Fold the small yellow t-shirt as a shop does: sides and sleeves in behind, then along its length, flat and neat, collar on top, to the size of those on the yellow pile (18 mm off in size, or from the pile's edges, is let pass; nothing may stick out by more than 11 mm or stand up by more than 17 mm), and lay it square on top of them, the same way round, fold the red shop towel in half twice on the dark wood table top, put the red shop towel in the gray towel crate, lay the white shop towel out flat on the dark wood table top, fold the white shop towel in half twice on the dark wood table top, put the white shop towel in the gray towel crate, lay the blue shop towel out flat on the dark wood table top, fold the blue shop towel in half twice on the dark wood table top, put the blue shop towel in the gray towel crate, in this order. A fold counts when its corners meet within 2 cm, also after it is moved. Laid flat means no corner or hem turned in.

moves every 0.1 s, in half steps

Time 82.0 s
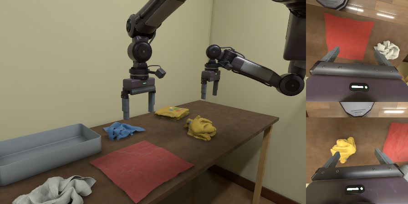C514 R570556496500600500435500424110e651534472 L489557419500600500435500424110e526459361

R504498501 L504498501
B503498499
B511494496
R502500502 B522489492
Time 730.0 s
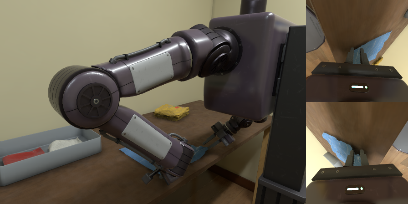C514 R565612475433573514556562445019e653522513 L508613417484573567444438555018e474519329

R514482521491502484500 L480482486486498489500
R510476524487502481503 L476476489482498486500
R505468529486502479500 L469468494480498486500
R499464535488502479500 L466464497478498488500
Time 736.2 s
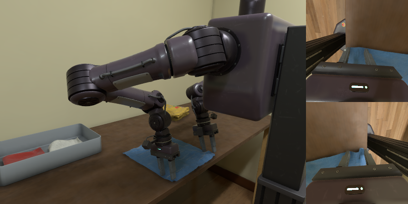C514 R569616467522595475567467433044e605522528 L517617417516598486432522570044e459523377

R520502481 L520502479
R520502483 L520502479
R518502483 L518502479
R515502485 L516502483
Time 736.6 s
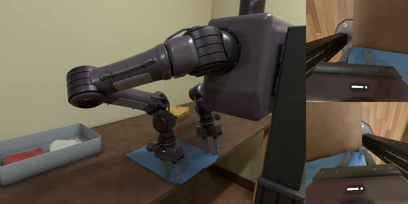C514 R572616464521595476567468433044e606523527 L521617413516598486432522570044e459524376

R512502488 L513502486
R507502493
L505502495
hold
hold
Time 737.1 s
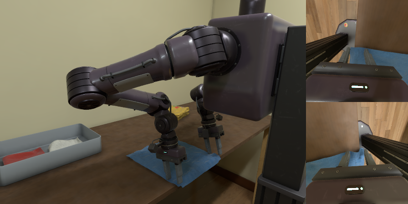C514 R573616462522594475567467433044e607524527 L522617412516598486432522570044e459525375

hold
R503502496500500500495 L505502495498500498496
R505502495500500500492 L505502495498500498494
R505504493 L505502495
R505504493 L505502495
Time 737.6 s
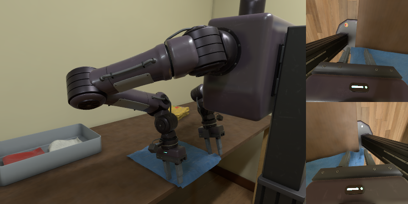C514 R574616462521595476567468433037e607524527 L522617411517597485432523569039e459525375

R505504495500500500496 L505502495500500500496
R505504495 L505502495
hold
hold
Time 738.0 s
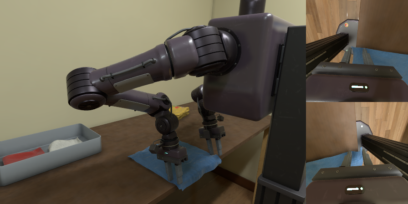C514 R575616461521595476567468433033e607524527 L523617411517597485432522569035e460525375

hold
hold
hold
R503502496504500503500 L502502498502500502500
R503504496507500507500 L502504498505500505500
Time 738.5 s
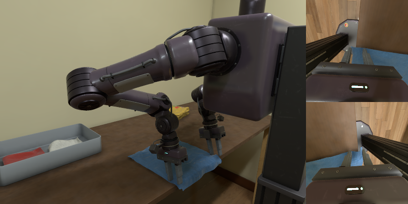C514 R575616461520595477567469432033e607525527 L523617411516598486431521570035e460525375

R505506497512500512500 L502504498509500508500
R504508499517500516500 L502506498510500510500
R502508498519500518500e498504498 L503506496512500512500
R502508498517500518500 L502506498512500511500
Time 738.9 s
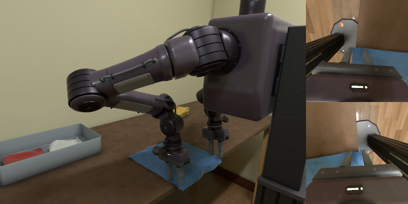C514 R575617461509599488570485430033e608525527 L523618410508599493430511571035e460526374

R502506498513500515500 L502504498509500508500
R502506498510500510500 L502504498505500507500
R502504498507500505500 L502502498504500503500
hold
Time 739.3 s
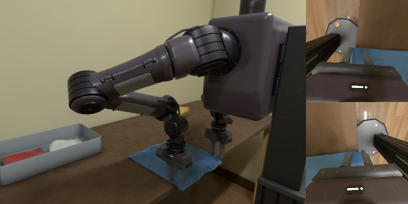C514 R575618461501600496570496429033e608527526 L523618411504600499430504571035e460527373

L502502498500500500500
hold
hold
R500502500 L500502500
